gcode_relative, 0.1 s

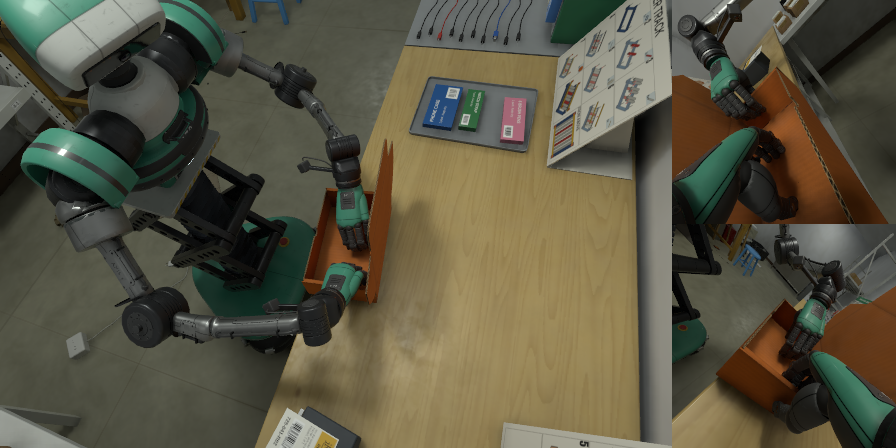R 537 -186 43, 9 15 -98, -11 98 14, 16, tips 15 33 123, 21 64 125, 4 64 124, -12 63 121, -28 64 109. L 506 -27 17, 15 2 -99, -22 98 -2, 62, tips 9 -10 124, 18 -88 125, 4 -86 125, -12 -87 122, -28 -89 109. Base. Camera 744 -468 889, -29 44 -85, 94 31 -15

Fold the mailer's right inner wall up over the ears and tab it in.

T1 G91 G1 X0.0 Y-0.3 Z1.2 A-0.3 B-0.1 C0.1 S1.3
T2 G91 G1 X0.0 Y0.0 Z0.0 A0.0 B0.0 C0.0 S62.5
